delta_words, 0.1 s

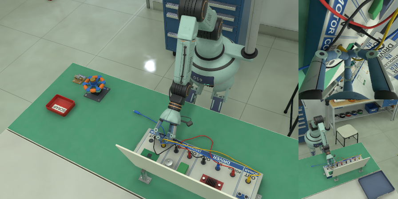R -44 1113 720, -38 56 -73, -31 -82 -47, 0, tips 0 -8 131, 8 1 136, -7 2 135. Base. Camera 1191, -7 75 66, 100 9 0

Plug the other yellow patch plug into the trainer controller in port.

R up 2 tipnear 2 tipleft 1 open 8t500490501i506507495m493506496
